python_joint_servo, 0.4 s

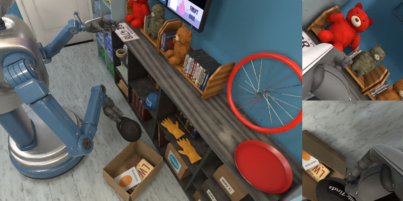R joints 16 35 -55 117 5 -105 -58, 518 -285 439, 42 -80 -42, -6 44 -90, 0, tips 21 54 176, 29 72 178, 6 73 177, -18 72 172, -39 73 155. L joints 10 30 -6 138 21 -51 105, 683 174 934, 56 -83 -4, -83 -56 0, 136, tips 21 15 175, 30 -148 177, 6 -149 178, -18 -150 173, -40 -147 146. Torso joints 129. Camera 201 -1148 1676, 39 56 -74, 87 -50 8
right.servo_j([0.281, 0.605, -0.952, 2.034, 0.092, -1.824, -1.013])
right.gripper.move(0.000)
right.move_thumb(0.021, 0.054, 0.176)
right.move_index(0.029, 0.072, 0.178)
right.move_middle(0.006, 0.073, 0.177)
right.move_ring(-0.018, 0.072, 0.172)
right.move_little(-0.039, 0.073, 0.155)
left.servo_j([0.171, 0.515, -0.096, 2.417, 0.374, -0.886, 1.841])
left.gripper.move(0.136)
left.move_thumb(0.021, 0.015, 0.175)
left.move_index(0.030, -0.148, 0.177)
left.move_middle(0.006, -0.149, 0.178)
left.move_ring(-0.018, -0.150, 0.173)
left.move_little(-0.040, -0.147, 0.146)
torso.move(0.129)

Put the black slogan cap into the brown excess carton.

right.servo_j([0.263, 0.605, -0.800, 1.915, 0.152, -1.821, -0.868])
right.move_thumb(0.024, 0.080, 0.166)
right.move_index(0.028, 0.058, 0.172)
right.move_middle(0.006, 0.068, 0.175)
right.move_ring(-0.018, 0.071, 0.171)
